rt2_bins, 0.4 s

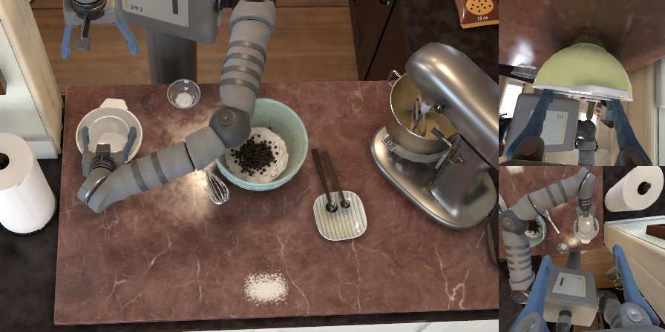R 416 0 1420, 0 0 -100, 37 -93 0, 124. L 413 -30 1000, -81 -25 -53, 29 -96 0, 105. Camera 1191 450 2782, -41 -6 -91, -26 96 6

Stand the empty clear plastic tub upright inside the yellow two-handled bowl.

0 128 128 128 128 128 128 0 128 128 128 128 128 128 9
